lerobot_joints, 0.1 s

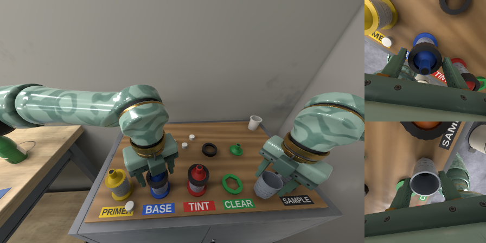R joints 135 70 -118 141 -105 97 -83, 329 -256 81, -4 8 -100, -86 -50 0, 50. L joints 110 24 -88 124 -115 110 -91, 358 54 94, 0 0 -100, 42 -91 0, 69. Torso joints 270. Base. Camera 181 -5 418, 79 -4 -62, -6 -100 0
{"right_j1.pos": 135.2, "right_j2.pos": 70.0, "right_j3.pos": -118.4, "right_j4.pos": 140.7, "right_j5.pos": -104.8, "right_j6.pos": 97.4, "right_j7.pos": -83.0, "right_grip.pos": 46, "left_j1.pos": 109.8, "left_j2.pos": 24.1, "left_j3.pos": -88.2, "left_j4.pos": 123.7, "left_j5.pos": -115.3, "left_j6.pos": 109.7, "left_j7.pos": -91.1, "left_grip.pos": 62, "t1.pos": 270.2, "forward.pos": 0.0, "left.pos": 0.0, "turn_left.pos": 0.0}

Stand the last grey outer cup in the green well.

{"right_j1.pos": 135.3, "right_j2.pos": 66.4, "right_j3.pos": -116.0, "right_j4.pos": 139.4, "right_j5.pos": -102.0, "right_j6.pos": 97.2, "right_j7.pos": -81.5, "right_grip.pos": 37, "left_j1.pos": 107.5, "left_j2.pos": 24.0, "left_j3.pos": -86.2, "left_j4.pos": 123.5, "left_j5.pos": -117.7, "left_j6.pos": 112.7, "left_j7.pos": -67.1, "left_grip.pos": 62, "t1.pos": 270.3, "forward.pos": 0.0, "left.pos": 0.0, "turn_left.pos": 0.0}
